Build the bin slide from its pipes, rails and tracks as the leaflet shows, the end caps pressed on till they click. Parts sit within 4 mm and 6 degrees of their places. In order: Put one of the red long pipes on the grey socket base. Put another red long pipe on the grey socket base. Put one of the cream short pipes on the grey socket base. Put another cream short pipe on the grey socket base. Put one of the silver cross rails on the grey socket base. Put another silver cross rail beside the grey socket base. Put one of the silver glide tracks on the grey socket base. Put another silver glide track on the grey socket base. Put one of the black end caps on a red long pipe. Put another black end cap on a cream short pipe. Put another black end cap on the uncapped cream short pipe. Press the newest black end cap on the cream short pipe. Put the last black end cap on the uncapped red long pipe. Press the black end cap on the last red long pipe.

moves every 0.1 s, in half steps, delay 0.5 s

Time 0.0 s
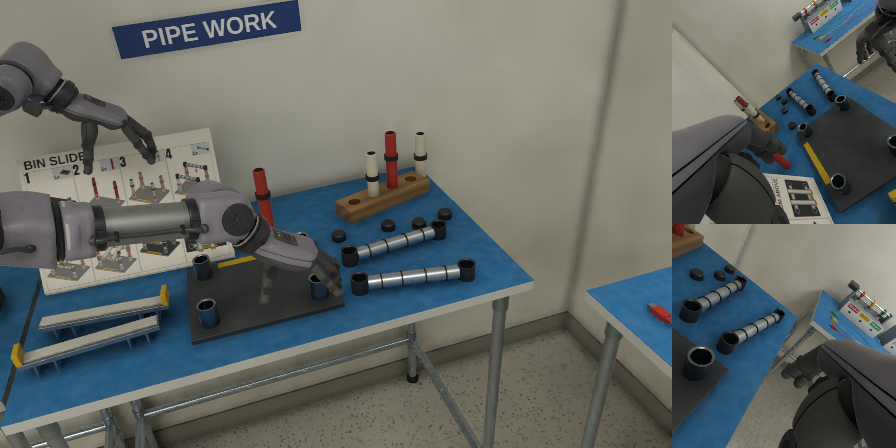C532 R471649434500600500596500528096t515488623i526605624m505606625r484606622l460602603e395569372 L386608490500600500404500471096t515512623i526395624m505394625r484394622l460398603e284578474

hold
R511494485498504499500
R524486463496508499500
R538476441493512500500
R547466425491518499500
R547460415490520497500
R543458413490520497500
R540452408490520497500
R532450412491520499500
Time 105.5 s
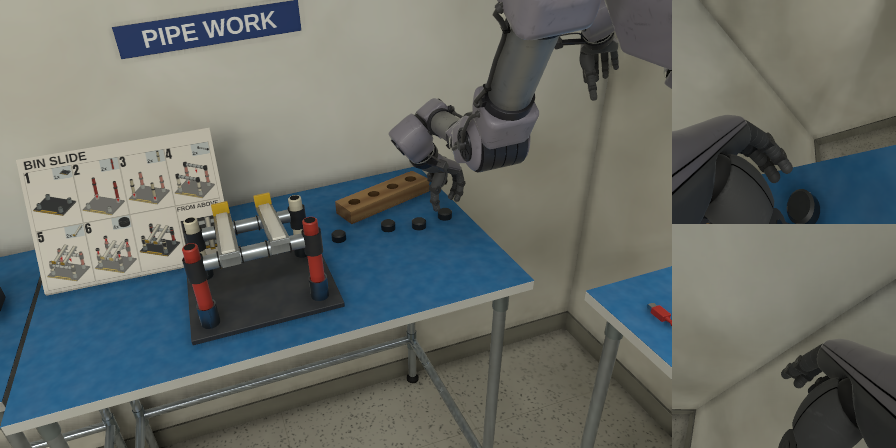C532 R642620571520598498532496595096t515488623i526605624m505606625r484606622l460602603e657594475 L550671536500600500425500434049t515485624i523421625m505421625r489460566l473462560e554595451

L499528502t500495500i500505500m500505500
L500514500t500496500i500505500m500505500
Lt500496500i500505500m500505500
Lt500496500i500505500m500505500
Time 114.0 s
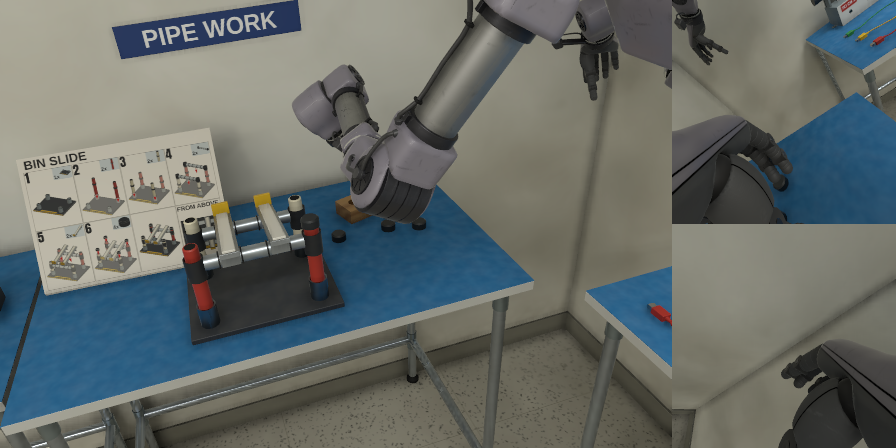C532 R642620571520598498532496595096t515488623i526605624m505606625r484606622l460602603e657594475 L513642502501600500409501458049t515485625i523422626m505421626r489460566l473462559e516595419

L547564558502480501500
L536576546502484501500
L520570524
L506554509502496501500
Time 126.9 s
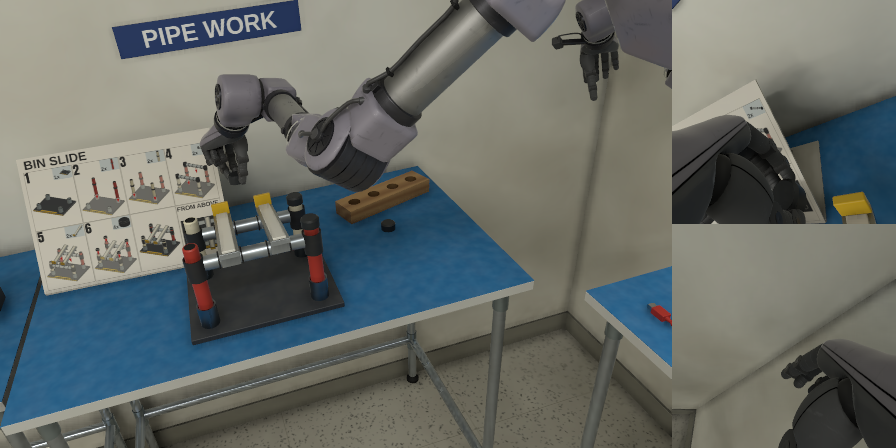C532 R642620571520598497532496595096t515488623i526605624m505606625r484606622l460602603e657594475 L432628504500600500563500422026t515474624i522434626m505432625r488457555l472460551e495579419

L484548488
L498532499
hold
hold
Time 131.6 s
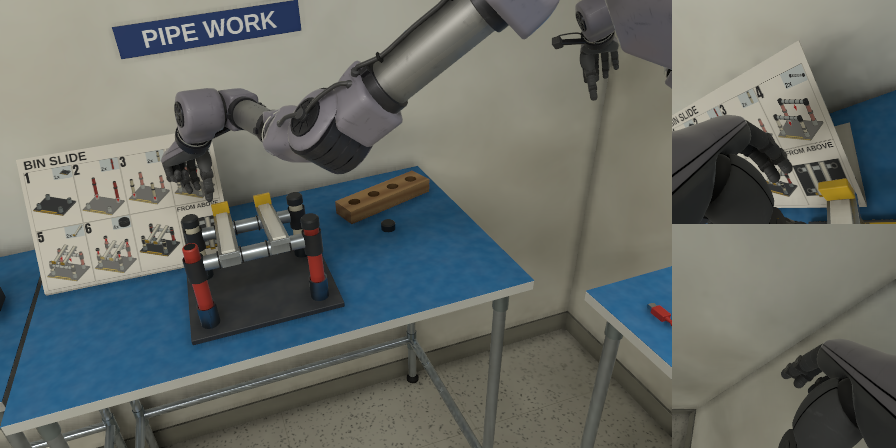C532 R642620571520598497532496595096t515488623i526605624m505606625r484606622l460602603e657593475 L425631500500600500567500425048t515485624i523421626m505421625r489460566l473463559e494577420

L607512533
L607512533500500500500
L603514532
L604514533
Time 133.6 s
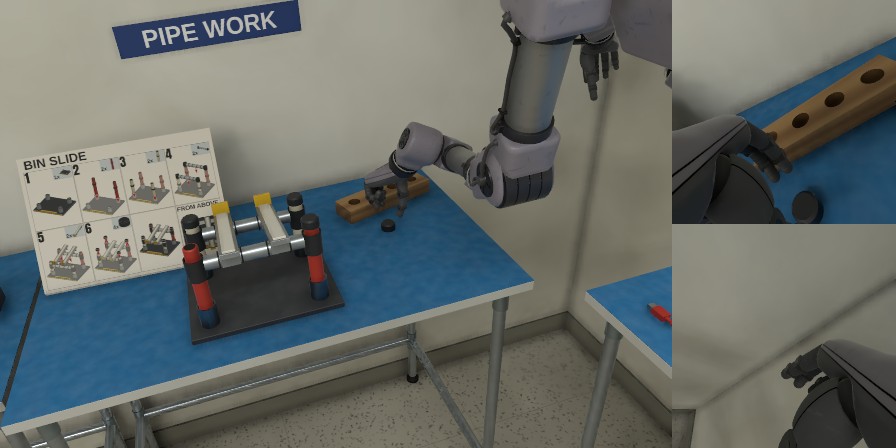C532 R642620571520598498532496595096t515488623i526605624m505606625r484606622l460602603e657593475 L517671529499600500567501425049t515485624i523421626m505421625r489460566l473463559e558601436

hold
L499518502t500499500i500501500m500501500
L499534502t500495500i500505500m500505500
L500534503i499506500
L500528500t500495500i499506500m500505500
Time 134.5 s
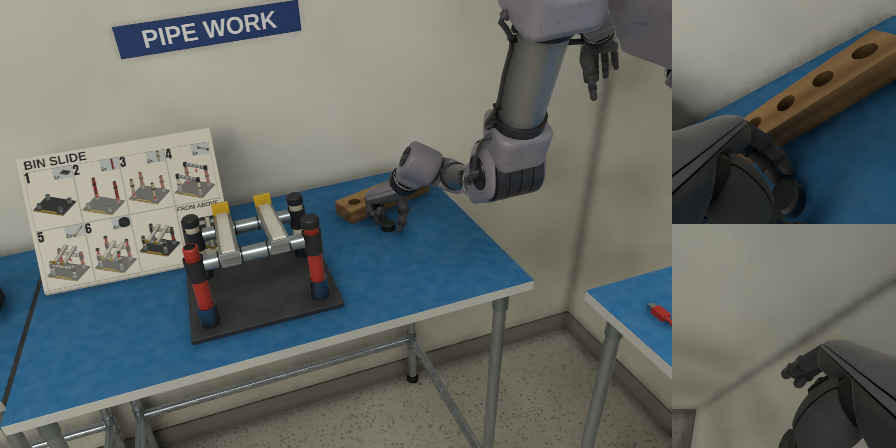C532 R642620571520598498532496595096t515488623i526605624m505606625r484606622l460602603e657593475 L516679529499600501567501425045t514485624i523425626m505425625r489460566l473463559e556600439

Li499507500m500505500
Lt502497500i499507499m500505500
Li499508499m500505500
Li499509499m500505500
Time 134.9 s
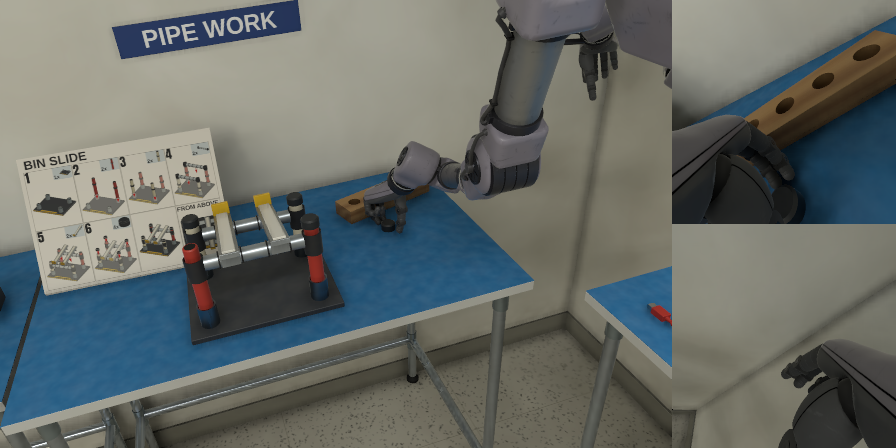C532 R642620571520598498532496595096t515488623i526605624m505606625r484606622l460602603e657593475 L516679531499600501566501425045t513490624i523430626m505431625r489460566l473463559e555600440

Lm500505500
Li499509499m500505500
Li499510499m500505500
Lm500506500
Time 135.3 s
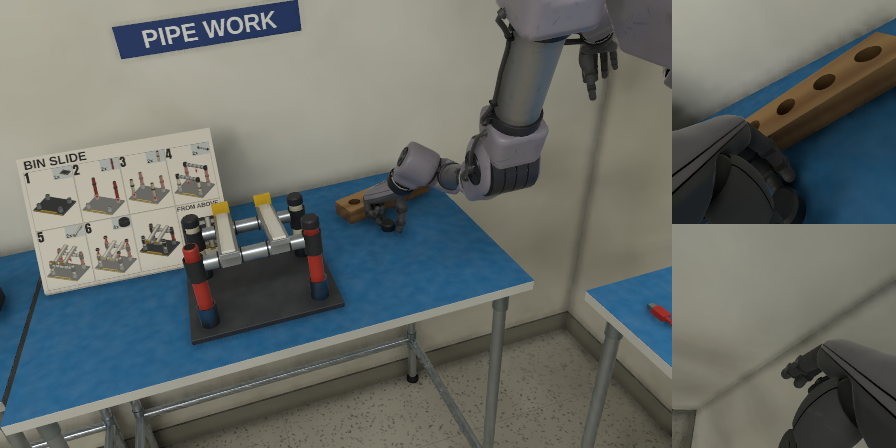C532 R642620571520598498532496595096t515488623i526605624m505606625r484606622l460602603e657593475 L515679531499600502567502425042t512491624i522432626m505437625r489460566l473463559e555600440

Li499511498m500506499
Li499513498m500505499
Lm500501499
Lt502496500i499514498
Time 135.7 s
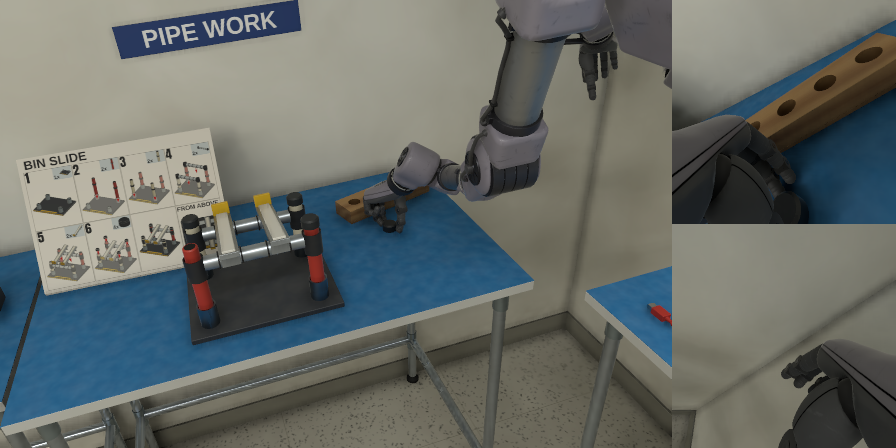C532 R642620571520598498532496595096t515488623i526605624m505606625r484606622l460602603e657593475 L515678531498600503567503425039t513492624i522434627m505443626r489460566l473463559e555600440

L512524479t501482500i500499498m500486499
L512512479t501484500i501488497m500477499
L512500479492500497500t501488500i502484496m500472498
L505496489t501497499i502483497m500483499
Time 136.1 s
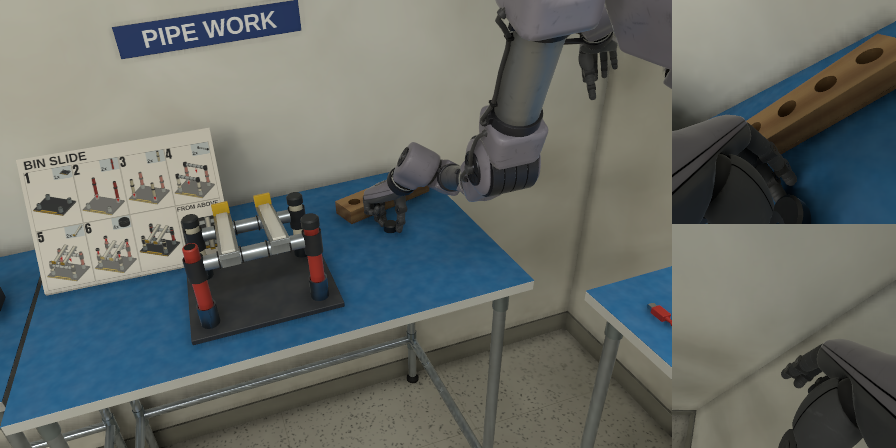C532 R642620571520598498532496595096t515488623i526605624m505606625r484606622l460602603e657593475 L515678532498600504567504425035t514491624i522436628m505446626r489460566l473463559e555600440

L500494497497502498500t500504500i501493500m500495501
L501494498t500507500i500499501m500502501
Lt499507500m500503501
hold
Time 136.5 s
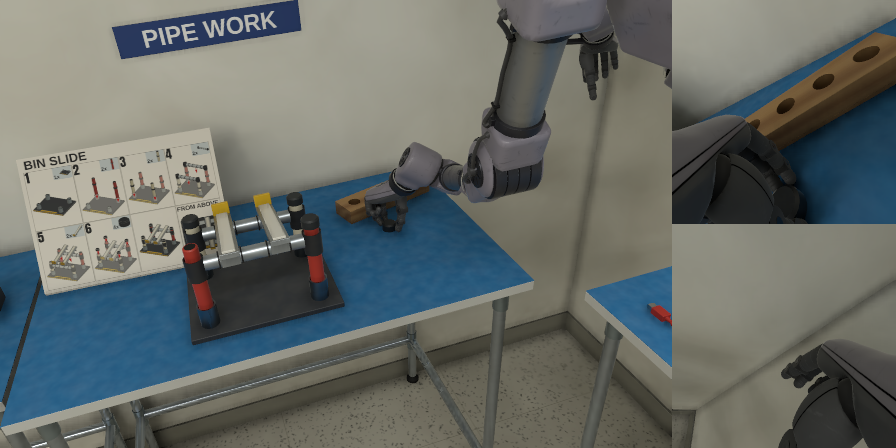C532 R643621571520598497532496595096t515488623i526605624m505606625r484606622l460602603e657594475 L517678529499600501567501426036t515477624i523427625m505425625r489460566l473463559e556600438

Li500501500
hold
hold
L499504502t500497500i500502500m500502500
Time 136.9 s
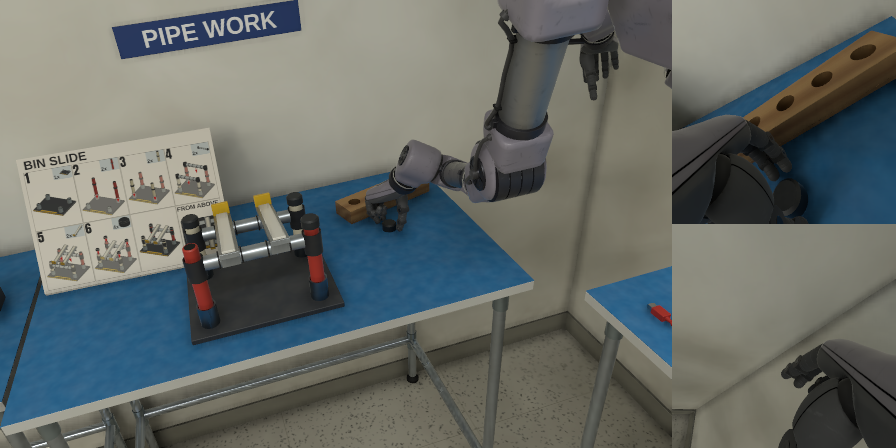C532 R642620571520598497532496595096t515488623i526605624m505606625r484606622l460602603e657593475 L517677528500600500566499425047t515483624i523420625m505420625r489460566l473463559e556601438

L498506503t500495500i500505500m500505500
L498504503
L499502502t500496500i500505500m500505500
Lt500496500i500505500m500505500
Li500505500m500505500
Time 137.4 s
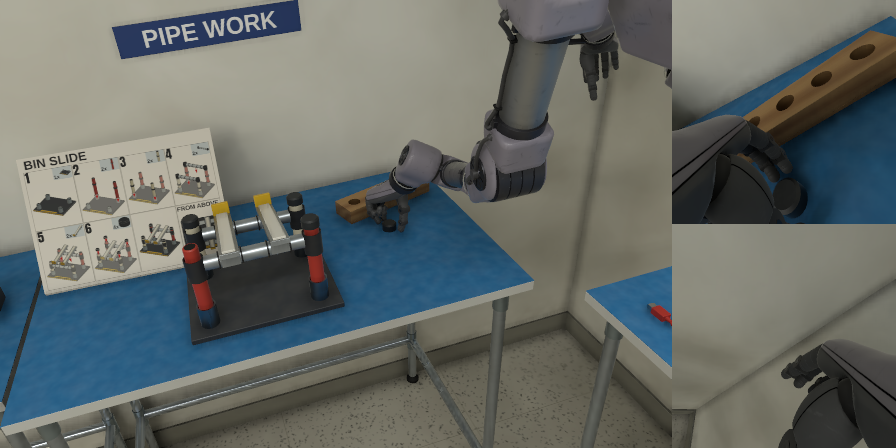C532 R642620571520598497532496595096t515488623i526605624m505606625r484606622l460602603e657593475 L517678528500600500566499425048t515485624i523421625m505421625r489460566l473463559e556600438

Lt500497500i500505500m500505500
Lt500497500i500505500m500505500
Lt500496500i500505500m500505500
Lt500501500i499505500m500500499
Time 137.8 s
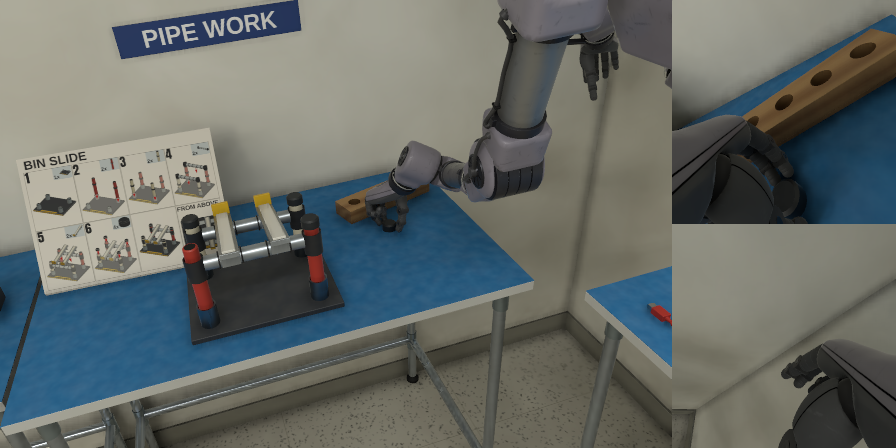C532 R642620571520598497532496595096t515488623i526605624m505606625r484606622l460602603e657593475 L517678529500600500566499425037t515479624i523428625m505427625r489460566l473463559e556600439

Lt500496499i500502499m500502499
Lt501487497i500505498m500505498r500499498l500500498
L500496500t502479495i499507497m500509497r500500497
L500472500t502485497i500506499m500507498l500500497
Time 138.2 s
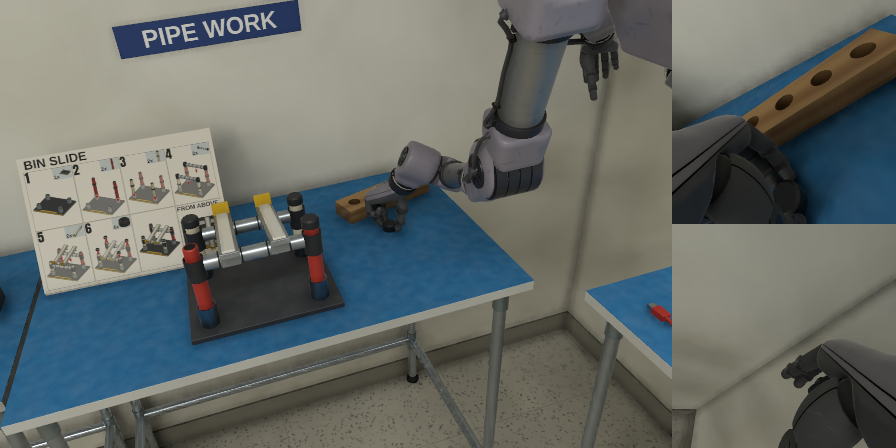C532 R642620571520598497532496595096t515488623i526605624m505606625r484606622l460602603e657593475 L517678529500600500566499425029t515477624i522433626m505432626r489460566l473463559e556600439

L498442499500498500500t502485497i499507499m500508498r500500497
L493418493500496500500i499508498r500500497l500500498
L482402487500492500500t501483496i499509498m500509497l500500498
L469402475500488500500t501481495i499510497m500510496r500500497l500500498
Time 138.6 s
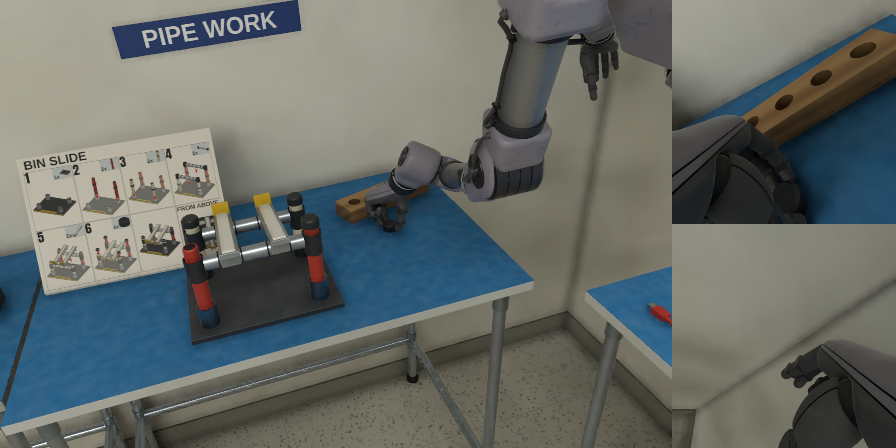C532 R642620571520598497532496595096t515488623i526605624m505606625r484606622l460602603e657593475 L517678529500600500566499425027t515476624i522434625m505433625r489460565l473462558e556600439

L457408467500482500500t502479494m500511496l500500498
L444420455498476499500r500499497l500499498
L433432446497472500500l500499498
L425448441499468502500r500499498l500499498
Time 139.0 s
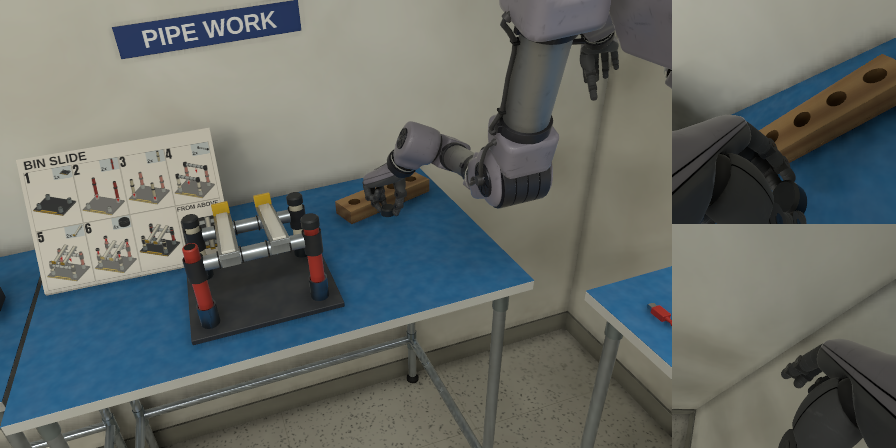C532 R642620571520598497532496595096t515488623i526605624m505606625r484606622l460602603e657593475 L515662527500600500569500427027t515476624i522434625m505433625r489460561l473462555e558602433

L421460435499466502500
L416468432498464499500
L413470432498464499500r500499499l500499499
L415474433499464502500
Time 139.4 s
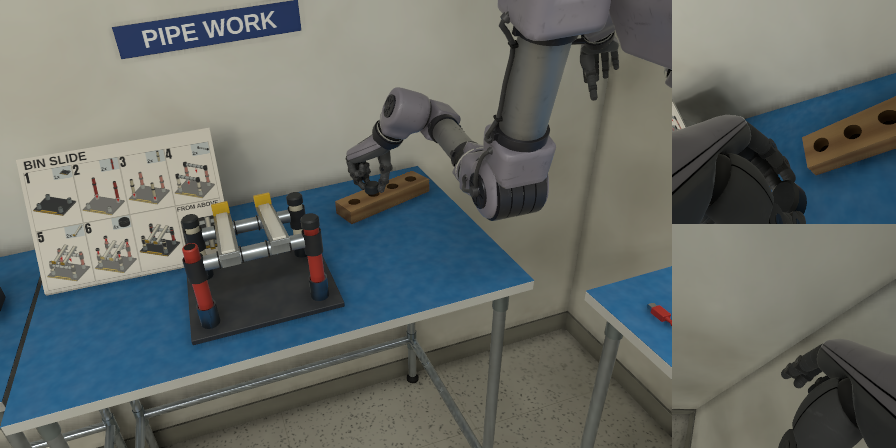C532 R642620571520598497532496595096t515488623i526605624m505606625r484606622l460602603e657593475 L504644518501600500579500439026t515475624i522435625m505433625r488459558l473462553e552603427

L418474433499464502500
L416474429499464502500
L418474433500466500500
L418476433498466499500
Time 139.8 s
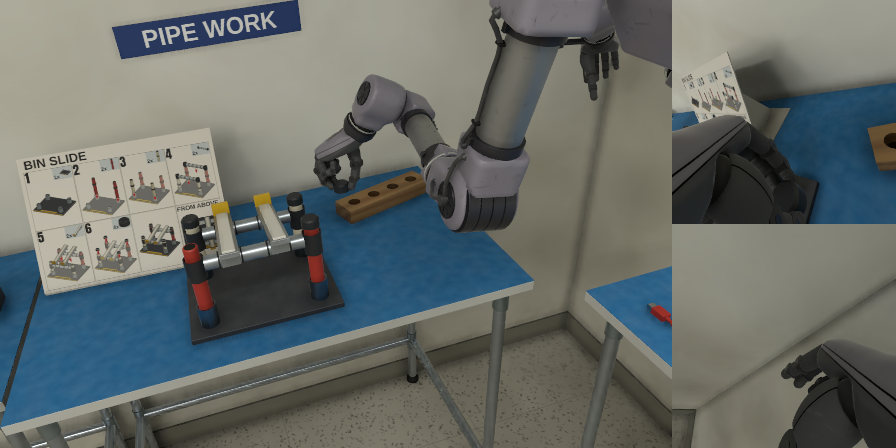C532 R642620571520598497532496595096t515488623i526605624m505606625r484606622l460602603e657593475 L486636504501600500592499462026t515475624i522435625m505433625r488458557l473461551e537603419

L418474433497464500500
L418472433499464502500
L416472432500464500500
L416474432500464500500
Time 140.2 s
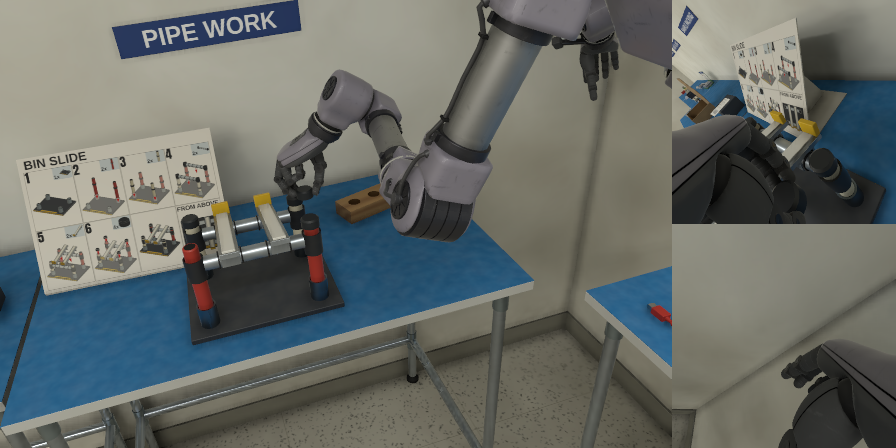C532 R642620571520598497532496595096t515488623i526605624m505606625r484606622l460602603e657593475 L468631489501600501599499488026t515475624i522435625m505433625r488458556l472460551e519597409

L414474431499464502500
L417474430498464499500
L417476430498464499500
L422494437500468500500
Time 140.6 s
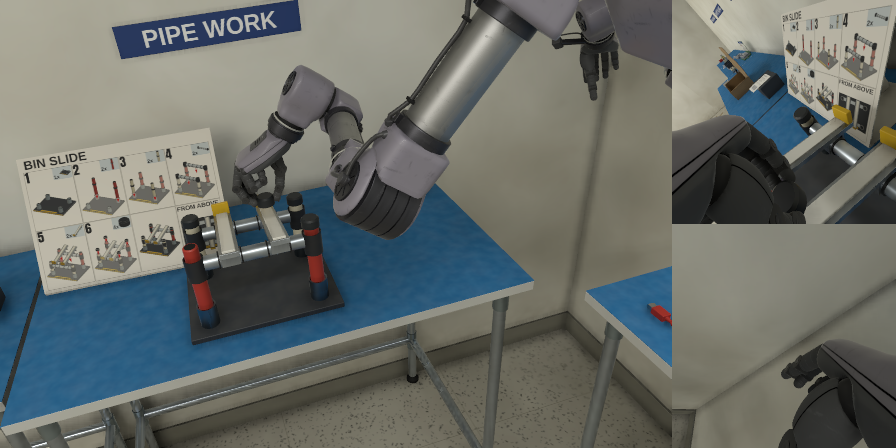C532 R642620571520598497532496595096t515488623i526605624m505606625r484606622l460602603e657593475 L451625475501600500599499514026t515475624i522435625m505433625r488458556l472460551e502585400

L432516444500472500500
L455538463499480502500
L482546484
L500532497
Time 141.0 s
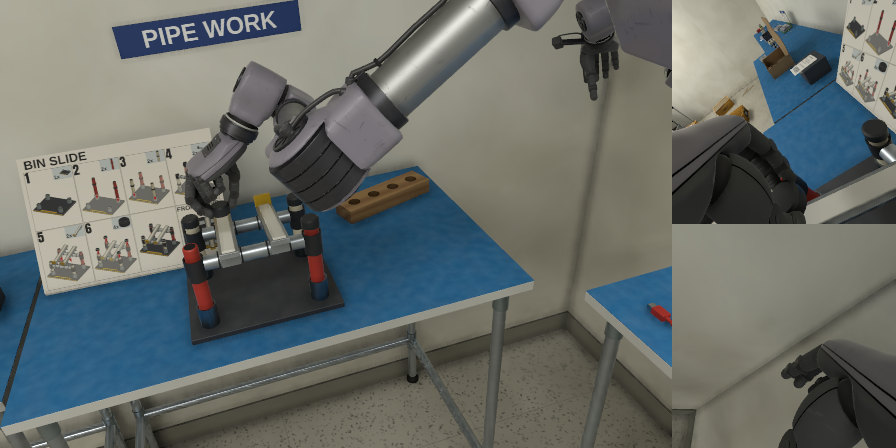C532 R642620571520598497532496595096t515488623i526605624m505606625r484606622l460602603e657593475 L432620460501600500592499540026t515475624i522435625m505433625r488458556l472460551e487567393

L500512500500500500500
hold
hold
L503508502499500502500
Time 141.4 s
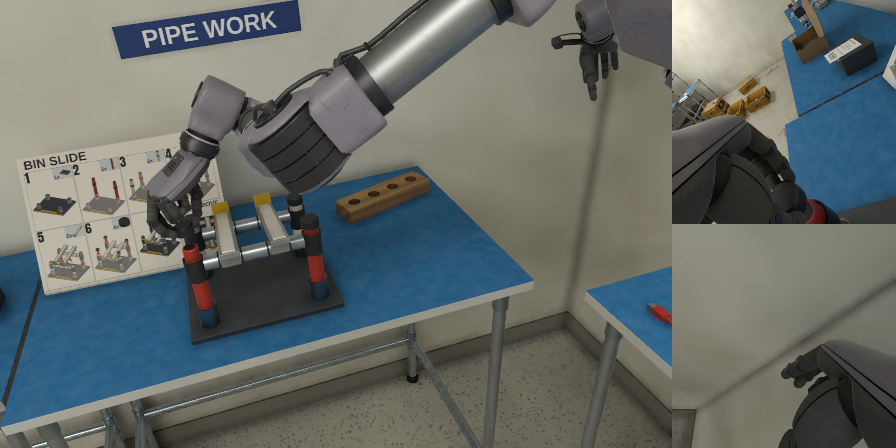C532 R642620571520598498532496595096t515488623i526605624m505606625r484606622l460602603e657593475 L422626452501600500585499553026t515475624i522435625m505433625r488458556l472460551e487568395

L505514504
L505520504
L502520501
L500520500
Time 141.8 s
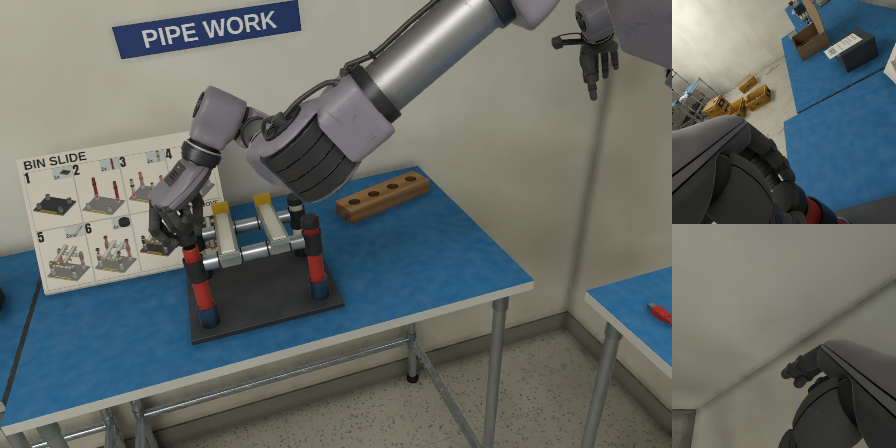C532 R642620571520598498532496595096t515488623i526605624m505606625r484606622l460602603e657593475 L422628452501600500585499553026t515475624i522435625m505433625r488458556l472460551e488569395

L500518500
L502512501
hold
hold
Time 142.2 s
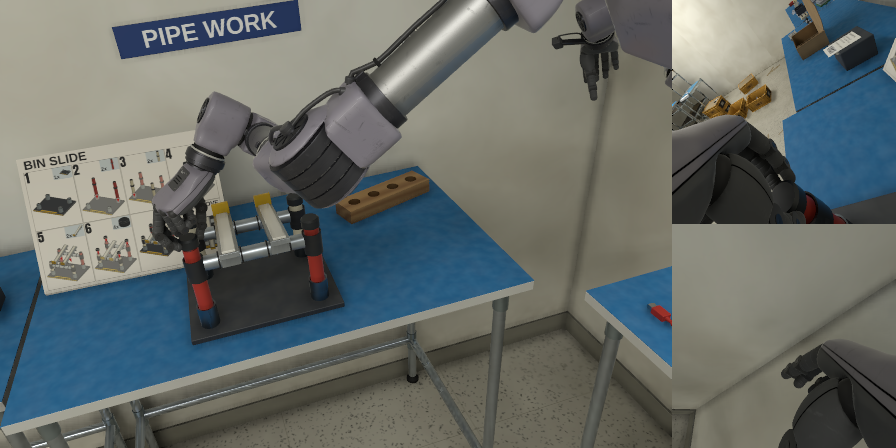C532 R642620571520598498532496595096t515488623i526605624m505606625r484606622l460602603e657593475 L423631453500600500585500553026t515475624i522435625m505433625r488458556l472460551e490573397

hold
L500500500t501490498i500505499m500506498
L500498500t500501500i500501500m500501500
Li500499500m500499500
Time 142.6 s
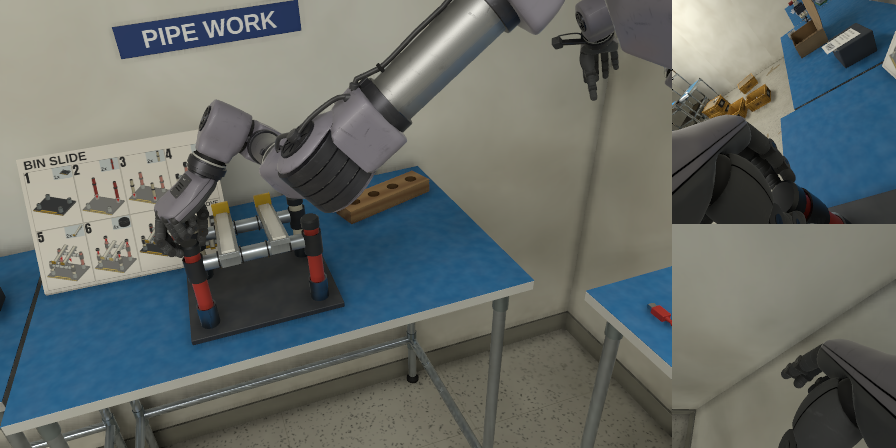C532 R642620571520598497532496595096t515488623i526605624m505606625r484606622l460602603e657593475 L423634453500600500585500553026t515475624i522435625m505433625r488458556l472460551e491575398

hold
Lt501500500i500499500m500499500
L500496500t500501500i500499500m500499500
L497476498t500505500i501495500m500495500
L491460491t500506500i501491500m500492500r500501505l500501504
L477470481t500504500i501493500m500494500
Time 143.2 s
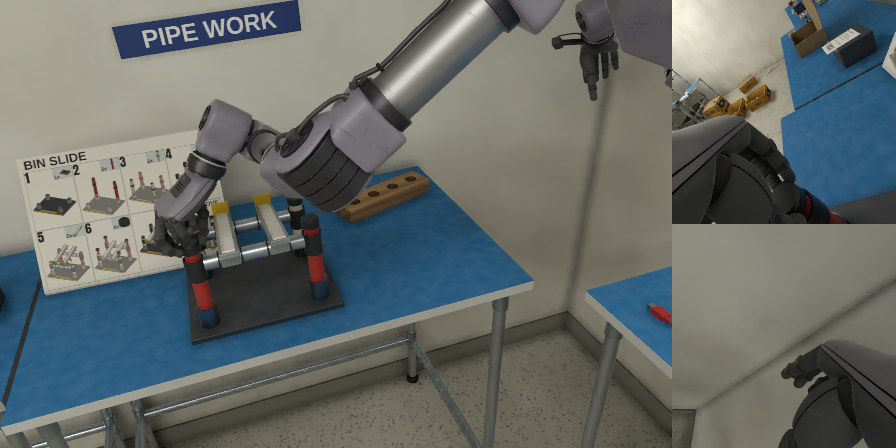C532 R642620571520598497532496595096t515488623i526605624m505606625r484606622l460602603e657593475 L423633453500600500585500553030t514477624i522433626m505432626r488458556l472460551e491574398

L468496472t500501500r500501505l500501505
L479520478r500501505l500501505
L494532491r500501505
L504536498l500501503
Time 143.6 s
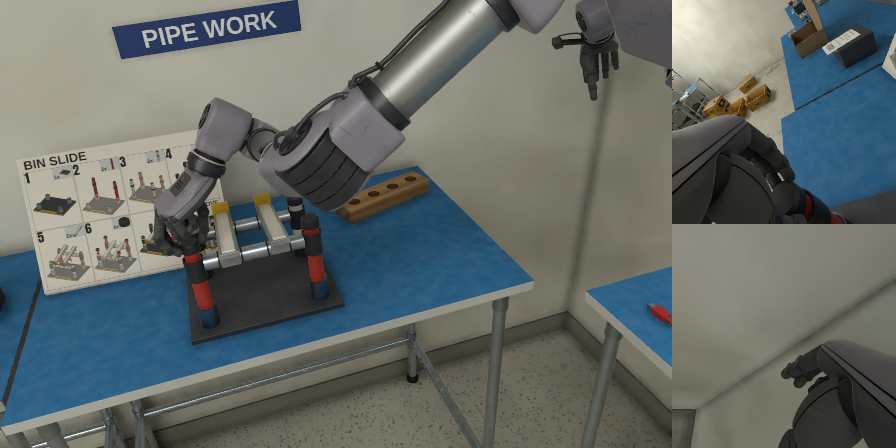C532 R643620571520598497532496595096t515488623i526605624m505606625r484606622l460602603e657593475 L422630452500600500585500553035t515480624i523430626m505429625r488458556l472460551e488570396

L509544494
L514546491t503497501l500500501
Lt505495502
Lt506494502
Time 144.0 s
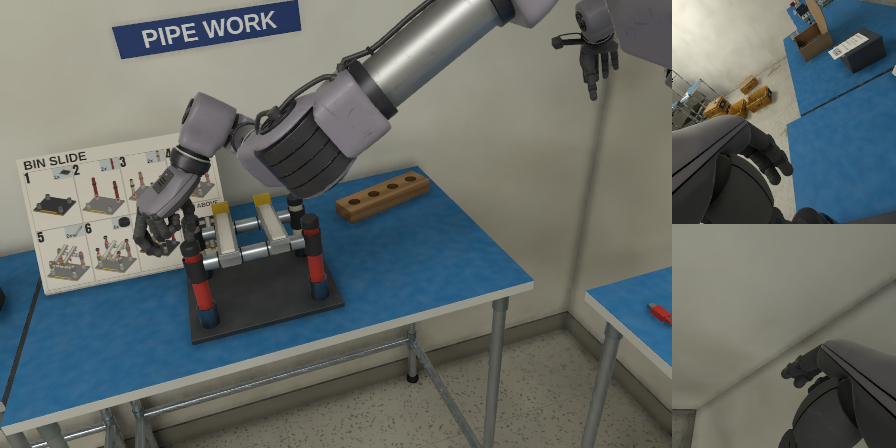C532 R642620571520598497532496595096t515488623i526605624m505606625r484606622l460602603e657593475 L417630448500600500585500553044t514483624i523425626m505424626r489460563l473462557e487568395

Lt507494502
L518546488t507493502
L517552490t508493501
L519558491t508492501
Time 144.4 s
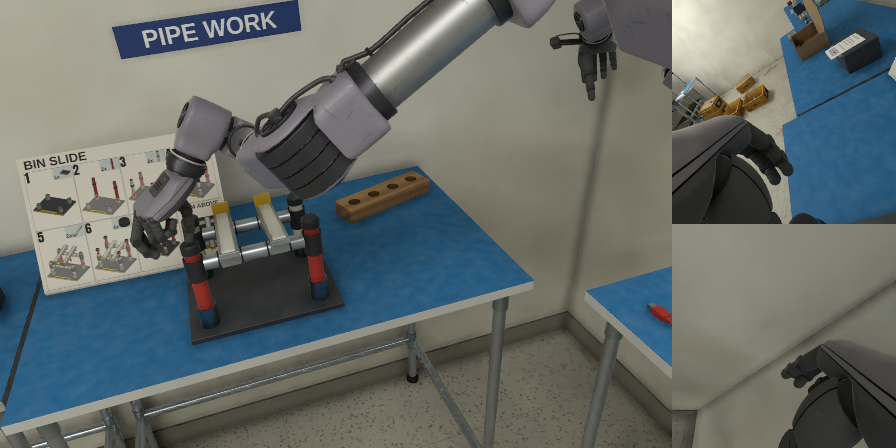C532 R641621571520598498532496595096t515488623i526605624m505606625r484606622l460602603e657593475 L416630449501600502585498552046t511485623i523425626m505424626r489460566l473463559e487568395

Lt509490501
R510500500 L511506498500500500500t511491501i500499500m500499500
hold
Lt507496500
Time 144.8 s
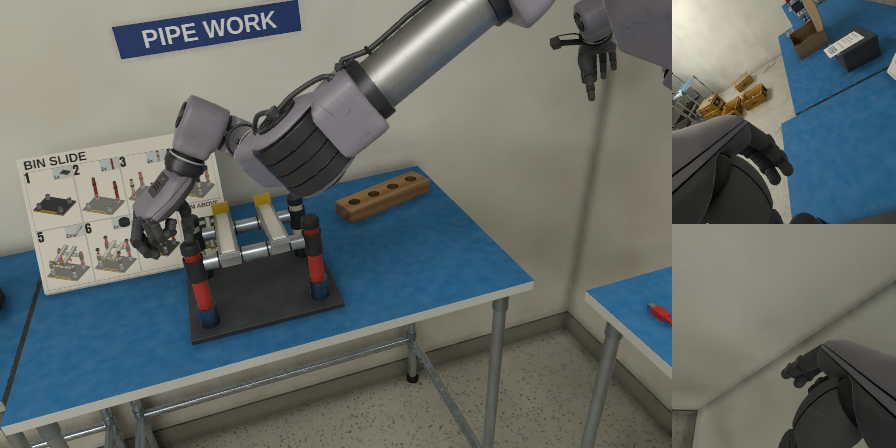C532 R641621571520598498532496595096t515488623i526605624m505606625r484606622l460602603e657593475 L416630449502600502585497552046t511485624i523425626m505424626r489460566l473462560e487568395

L503508500t498502500
Lt497503499
Lt496504499
Lt496504499
